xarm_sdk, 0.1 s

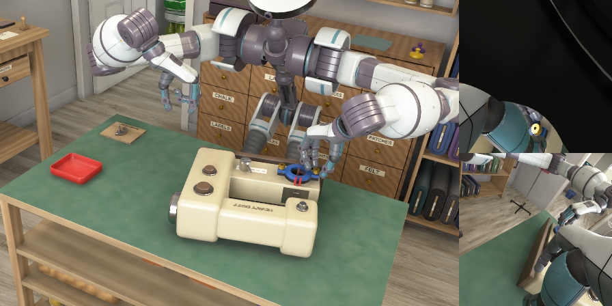R 691 -91 212, 0 0 -100, -27 96 0, 26, tips 21 26 153, 22 90 154, 9 54 93. L 674 327 139, 0 -3 -100, 52 85 -2, 26, tips 21 -34 153, 34 -81 154, 9 -81 155. Base. Camera 1873 537 874, -80 -31 -52, -41 91 8
right.set_servo_cartesian([690.8, -90.8, 212.2, -179.8, 0.2, -164.4])
right.set_gripper_position(186)
right.move_thumb(21.4, 25.9, 152.9)
right.move_index(22.1, 90.3, 154.4)
right.move_middle(8.6, 54.3, 93.0)
left.set_servo_cartesian([674.3, 327.1, 139.0, -178.8, 0.7, 148.5])
left.set_gripper_position(188)
left.move_thumb(21.4, -34.4, 153.0)
left.move_index(33.6, -81.3, 154.4)
left.move_middle(8.6, -80.9, 154.5)
base.move(0.0, 0.0, 0.0)

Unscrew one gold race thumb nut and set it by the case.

right.set_servo_cartesian([690.3, -90.9, 212.5, -179.9, 0.2, -164.4])
right.set_gripper_position(189)
right.move_thumb(21.4, 25.7, 152.9)
right.move_index(21.8, 89.6, 154.5)
right.move_middle(8.5, 54.3, 93.8)
left.set_servo_cartesian([673.8, 325.3, 140.0, -178.8, 0.0, 120.5])
left.set_gripper_position(187)
left.move_thumb(21.1, -34.0, 153.1)
left.move_middle(8.6, -80.9, 154.6)
base.move(-0.1, -0.1, 0.0)
